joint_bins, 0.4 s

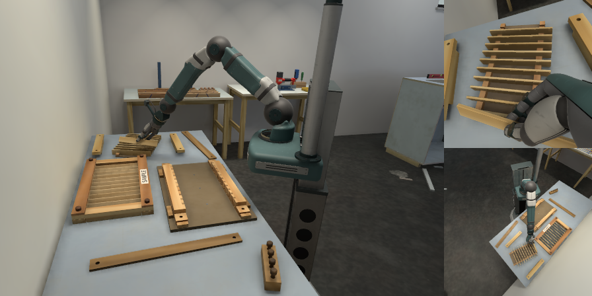R joints 10 44 99 4 100, 706 -84 96, 62 49 -61, 8 -81 -58, 2, tips 15 38 125, 21 54 125, 4 55 125. Torso joints 681. Base. Camera 45 1158 617, 18 -91 -37, -98 -22 5

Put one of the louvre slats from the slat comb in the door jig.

123 125 134 126 135 1 128 128 128 128 128 128 128 128 128 128 128 128 128
